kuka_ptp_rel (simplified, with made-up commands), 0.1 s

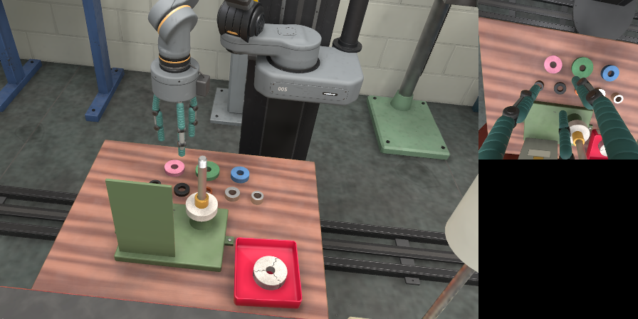R joints 85 -65 21 110 -15 57 -87, 386 -271 862, 0 1 -100, -78 63 1, 69. Torso joints 654. Base. Camera 1136 -118 1499, -74 0 -67, -7 99 8

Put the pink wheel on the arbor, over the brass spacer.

PTP_REL {A1 1.41, A2 -0.52, A3 2.50, A4 2.21, A5 1.62, A6 -5.55, A7 0.63}
